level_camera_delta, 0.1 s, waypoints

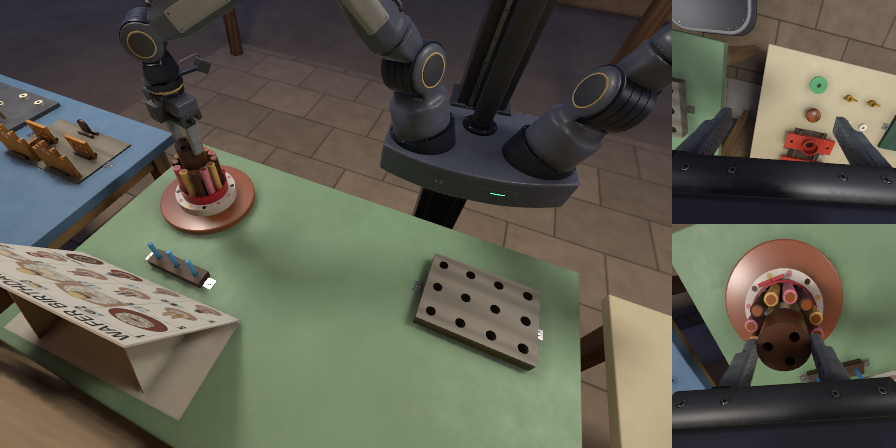R -318 471 602, 0 100 0, 80 0 -59, 56. L 718 394 290, 0 100 0, 96 0 -28, 110. Base. Camera 659, 2 78 62, 100 -3 0

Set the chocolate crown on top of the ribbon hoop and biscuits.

R500528500500500499499 L500500500500500500500 B501500500
